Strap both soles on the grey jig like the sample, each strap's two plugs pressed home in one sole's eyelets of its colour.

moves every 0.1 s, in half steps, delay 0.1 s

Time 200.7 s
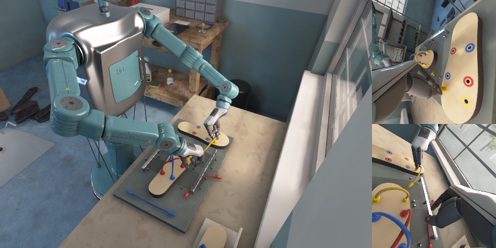C541 R514682396500600500595500530009t515530625i515564625m507543574e426608376 L541689442524591467585497553000t516463626i517447626m507455563e513633525

L500504500
hold
hold
L500500500
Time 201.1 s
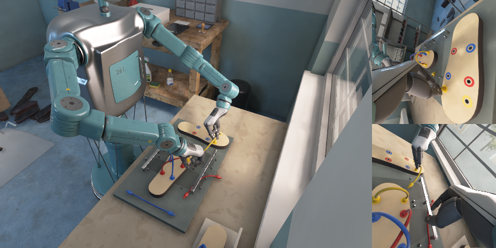C541 R514682396500600500595500530009t515530625i515564625m507543574e426608376 L541689442524591467585497553000t516463626i517447626m507455563e513633525

hold
hold
hold
L500500500
hold
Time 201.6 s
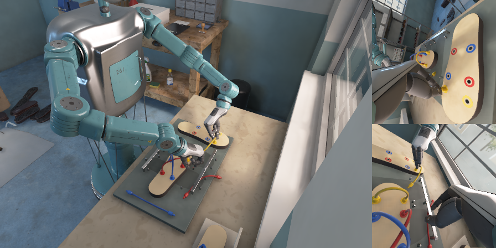C541 R514682396500600500595500530009t515530625i515564625m507543574e426608376 L541689442524591467585497553000t516463626i517447626m507455563e513633525

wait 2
Lt501477491
L500504500t501485494i502513495m500501503
L502506502t499498497i499499498m500502507
Lt499507499i498491499m500500508
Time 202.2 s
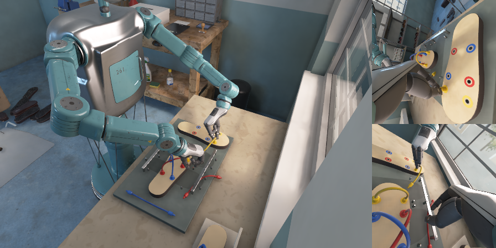C541 R514682396500600500595500530009t515530625i515564625m507543574e426608376 L541689442524591467585497553000t516463626i517446626m507455563e513633525

Lt499508499i498490499m500500506
Lt500509500i499491499m500500502
Lt500504500i500496500m500500502
Lt500501500m500500502
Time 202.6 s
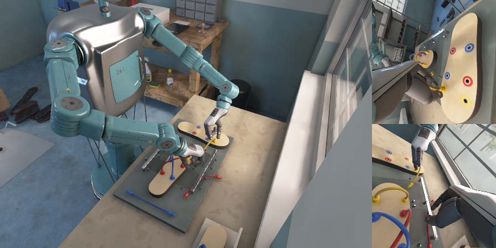C541 R514682396500600500595500530009t515530625i515564625m507543574e426608376 L541690442524591467585497553009t515471624i515436625m507456572e513633525

L498498500
L496488502t500499500i500501500m500500502
L495478507502498498500
L489462511505494495500
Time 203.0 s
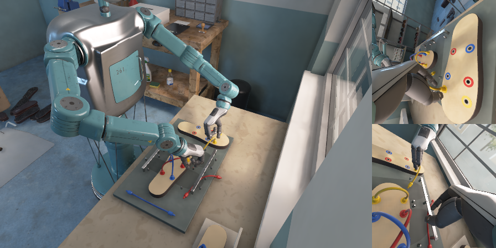C541 R514682396500600500595500530009t515530625i515564625m507543574e426608376 L541688442524591467585497553009t515471624i516436625m507456574e514633527

L483454510509486493500
L482464498518470486500
L482482486525458479500
L485492478530452480500
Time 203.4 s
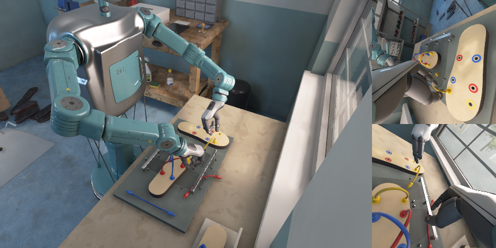C541 R514682396500600500595500530009t515530625i515564625m507543574e426608376 L538680444535592481575484564009t515470624i516436625m507456574e516631531

L487496474530448486500
L488498469528444494500
L488498467524442501500
L488498467519442508500
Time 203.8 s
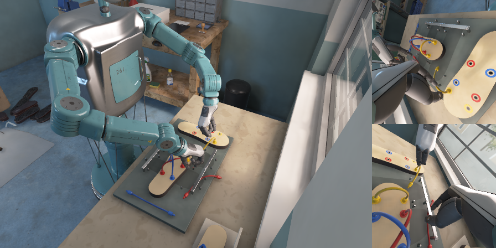C541 R514682396500600500595500530009t515530625i515564625m507543574e426608376 L536680439543589515545464582009t515470624i516436625m507456574e512626517

L488498467512442515500e469460429
L488496469502442518500e479456446
L492494469494442519500e485456466
L490496473482446520500e503476496
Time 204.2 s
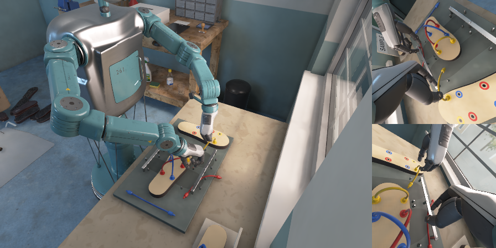C541 R514682395500600500595500530009t515530625i515564625m507543574e426608376 L532679433522591536513461591009t515470624i516436625m507456574e507617505

L493496477472450518500e524498527
L492500485461456513500
L493504489457462508500
L493514491458468503500
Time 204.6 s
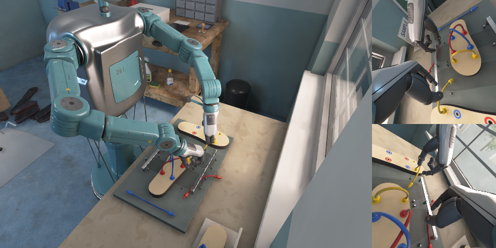C541 R514683396500600500595500530009t515530625i515564625m507543574e426608376 L530679428502598519483481597009t515470624i516436625m507456574e513620515

L491526493466476502500
L494530497
L498524498494496501500
hold
